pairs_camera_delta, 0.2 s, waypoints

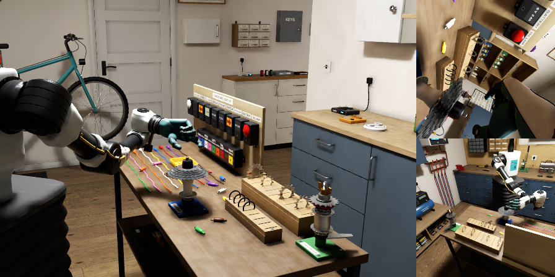R -61 24 1390, 38 43 -82, 92 -8 38, 36, tips 15 12 124, 15 82 126, 6 43 74, -9 40 66, -22 39 59. Base. Camera 581, 1 -97 -25

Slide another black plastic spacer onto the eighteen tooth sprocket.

position x=+25 y=-7 z=-6 rotation rx=+9.5 ry=-0.8 rz=+4.5 grip=-4 thumb thumb_x=+0 thumb_y=+2 thumb_z=+0 index index_x=+0 index_y=-4 index_z=+0 middle middle_x=+0 middle_y=+0 middle_z=-1 ring ring_x=+0 ring_y=+0 ring_z=-1 little little_x=+1 little_y=+0 little_z=-1 | base forward=+0 left=+0 turn_left=+0.0
